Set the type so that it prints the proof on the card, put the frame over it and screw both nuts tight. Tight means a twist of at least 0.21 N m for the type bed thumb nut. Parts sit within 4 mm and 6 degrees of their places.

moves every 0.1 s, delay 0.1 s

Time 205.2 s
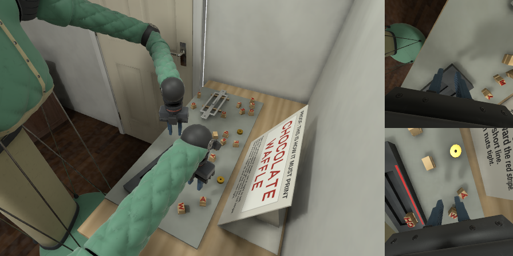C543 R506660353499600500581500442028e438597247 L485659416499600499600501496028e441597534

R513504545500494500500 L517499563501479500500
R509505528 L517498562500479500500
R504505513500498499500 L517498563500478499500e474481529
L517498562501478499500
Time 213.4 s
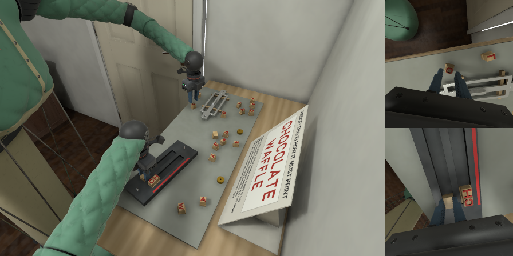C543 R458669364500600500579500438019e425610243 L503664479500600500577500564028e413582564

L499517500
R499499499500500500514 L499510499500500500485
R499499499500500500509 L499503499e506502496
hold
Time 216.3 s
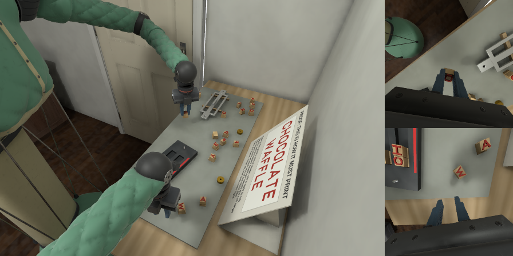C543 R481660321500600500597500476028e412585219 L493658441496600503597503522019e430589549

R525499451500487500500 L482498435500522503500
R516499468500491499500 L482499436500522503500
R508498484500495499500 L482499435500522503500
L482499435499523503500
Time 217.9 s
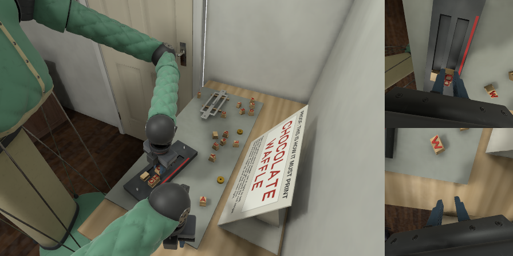C543 R491659303500600500600500493028e406577213 L473660366488599509577515438019e466604486

hold
hold
hold
R499498502 L499498502
R499498504 L499498503
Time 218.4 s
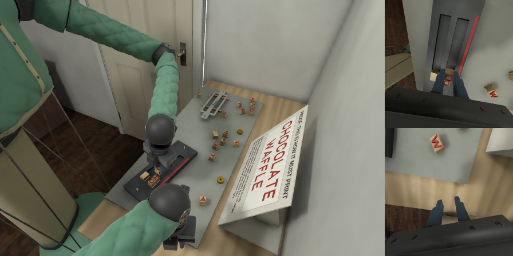C543 R491660303500600501600500493028e406577213 L473660366488599509577515438019e466604486

L499499503
hold
hold
hold
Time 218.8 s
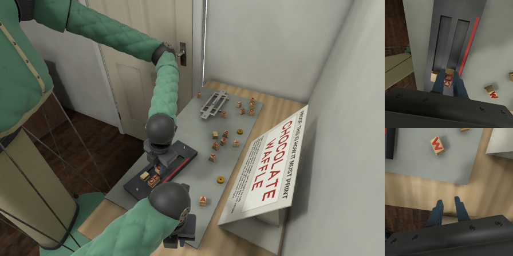C543 R491659304500600500600500493028e407577213 L473660367488599509577515438019e466604487

L499502501
L500506501
L500510501
L499511501
L498510501
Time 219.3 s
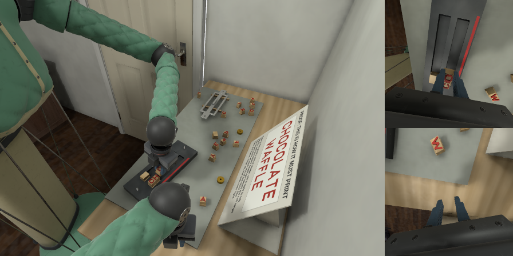C543 R491659304500600500600500493028e407577213 L473663366488599509577515438019e465605487

L499507501
L500504500
L501501498499500499500
L500500498496500495500
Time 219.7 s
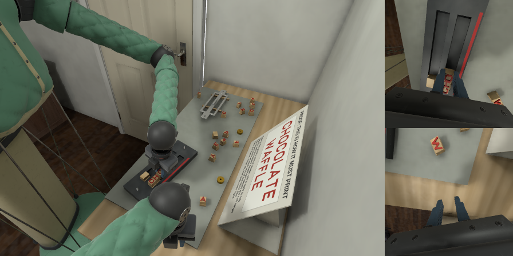C543 R491659304500600500600500493028e407577213 L473667366488599509577515438019e464607487

L498502500494500491500
L497504501493500492500
L497504501495500494500
L498502501
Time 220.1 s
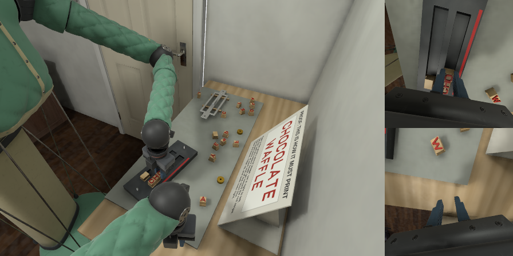C543 R491659304500600500600500493028e407577213 L473668366497600502578503438019e462608490

hold
hold
hold
L498499501500500500515
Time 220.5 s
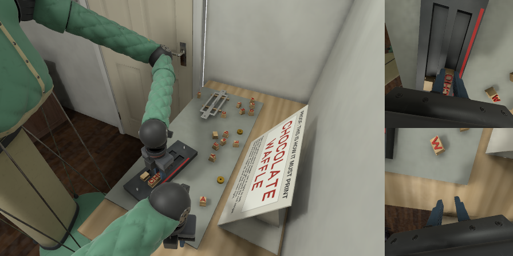C543 R491660303500600501600500493028e407577213 L473669366500600500578500438019e461608491

L499499501500500500509
hold
hold
hold
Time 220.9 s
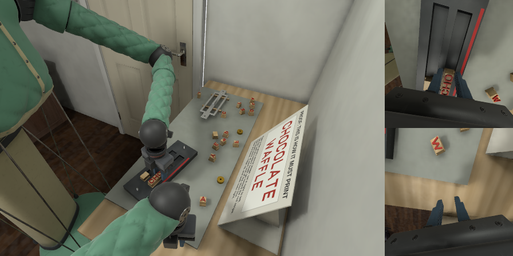C543 R491659304500600500600500493028e407577213 L473669366500600500578500438028e461608491

hold
L499497501
L499493501
R499498503 L499487502
R499498506500499500500 L500479503
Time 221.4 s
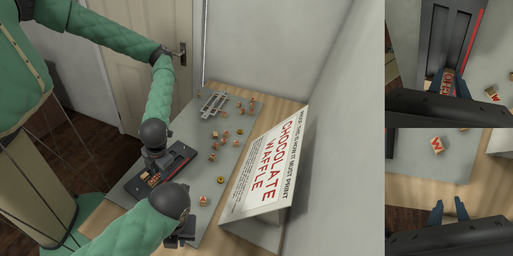C543 R491660304500600500600500493028e407577213 L473668366500600500578500438028e462608491

R500498514500497500500 L504478508500499500500
R501498527500495500500 L512482518500498500500
R503499541499493500500 L521490532500497500500
R504499552499490500500 L531495544500496500500
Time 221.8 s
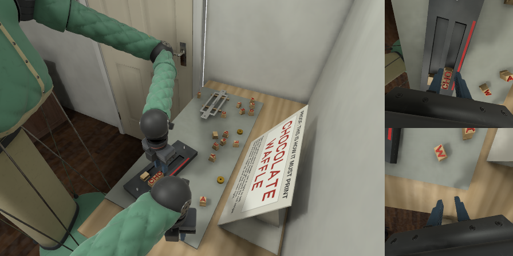C543 R491659309500600501600500497028e410579216 L475660369500600500579500439028e463604495

R504500554500490500500 L536499552499495500500
R502502547500492500500 L537499554500495500500e489483538
R501504533500494500500 L536498553500494500500e490483533
R500505519500496499500 L536498552500494500500
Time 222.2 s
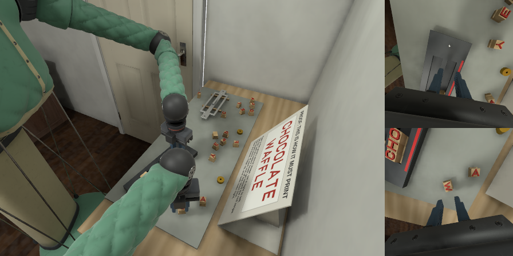C543 R493660330500600500599500510028e423586227 L490660390500600500583500444028e458598512

R499504507 L537499552500495499500
R498501501 L537498551500495499500
L537498552500495500500
L538499554500494500500
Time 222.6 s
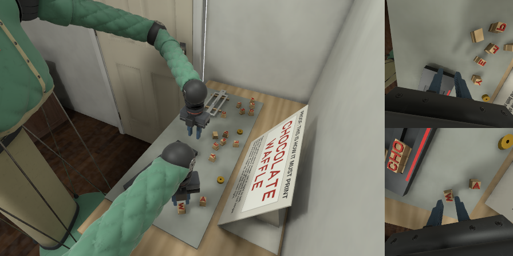C543 R494662335500600500599500514028e426588230 L505659409500600500587500450028e452592526

L538499555500494500500
L537499554501495499500e494488514
L536499552500495499500e497489510
L537498553500495500500
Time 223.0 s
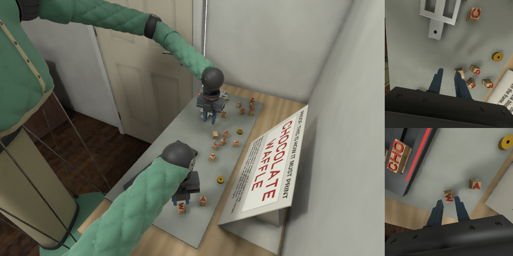C543 R494662335500600500599500514028e426588230 L521660432499600500591500458028e447586535

L535499550500495500500
L530501543501495499500
L522504531
L512506517500498500500
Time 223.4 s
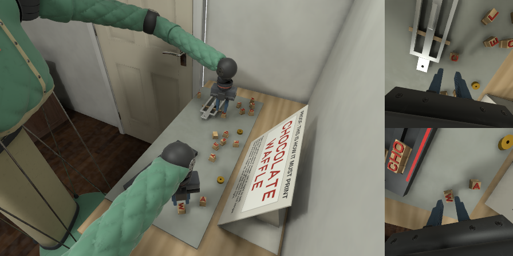C543 R494662335500600500599500514028e426588230 L537660454500600500594500465028e445583539

L504505507
hold
L499498499
hold
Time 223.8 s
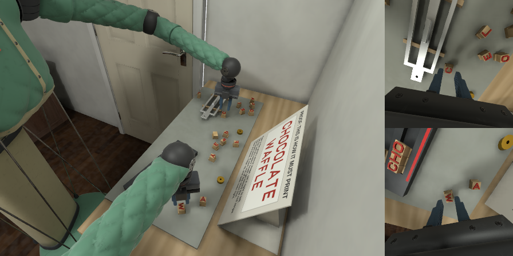C543 R494662335500600500599500514028e426588230 L542663461499600500595501467028e445583539

hold
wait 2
L499498499
R499499498 L499498497
hold
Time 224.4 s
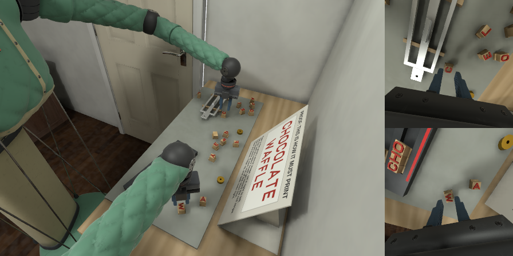C543 R494662335500600500599500514028e426588230 L542662461500600500595500467028e445583539

hold
R499499499
hold
hold
R499502500500499500500
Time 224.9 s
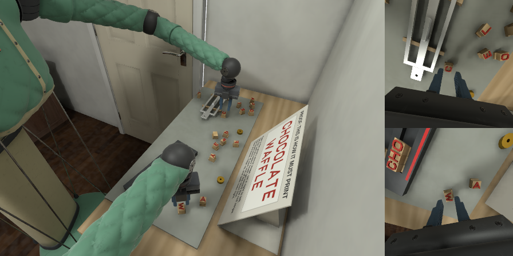C543 R494663335500600500599500514028e426588229 L542662460500600500595500467028e445583539

R499506500
R499514500500499500500
R499520499500499500500e504507507
R499518499
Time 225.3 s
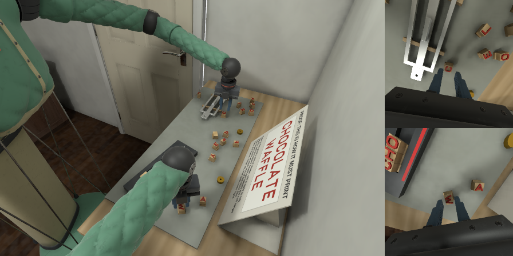C543 R494666335500600500599500515028e426589230 L542662460500600500595500467028e445583539

R499510500500500500485
R498505500
hold
hold
